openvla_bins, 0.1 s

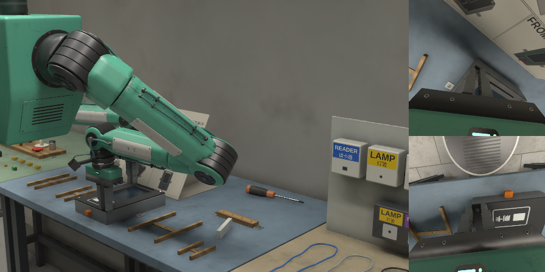R -286 202 1643, 1 97 24, -76 -15 63, 18. L -239 144 1884, -1 97 23, 95 8 -29, 7. Base. Camera 638, 0 -97 -23

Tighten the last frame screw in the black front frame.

128 128 128 128 88 118 41 128 128 128 128 170 138 0 128 128 128
